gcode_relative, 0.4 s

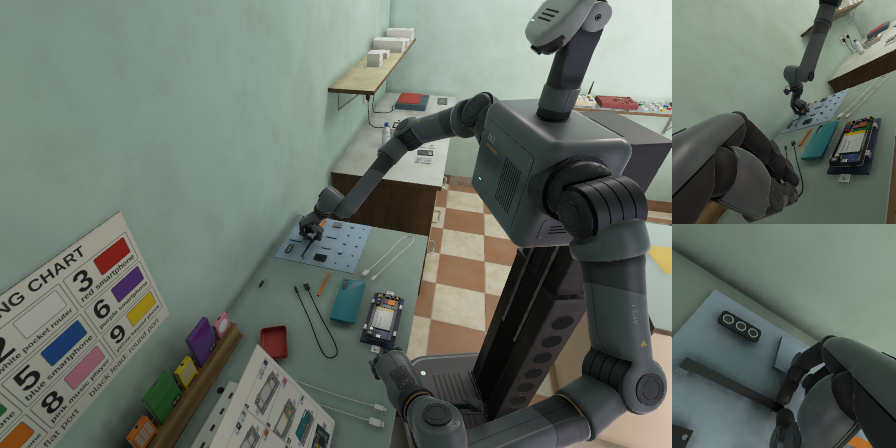R 582 -361 834, -12 4 -99, 82 -56 -12, 0, tips 17 35 108, 25 55 109, 6 44 68, -13 40 60. L 408 284 981, 7 -43 -90, -34 84 -43, 0, tips 16 -41 123, 24 -52 125, 6 -51 124, -13 -52 121. Base. Camera 530 687 1687, -3 -80 -60, -100 6 -3

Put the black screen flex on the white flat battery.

T1 G91 G1 X-20.3 Y29.6 Z21.5
T1 M100 (middle) 0.0 0.0 -2.0
T1 M100 (ring) 0.0 1.0 -0.9
T2 G91 G1 X0.0 Y0.0 Z0.0 A0.0 B0.0 C0.0 S0.2
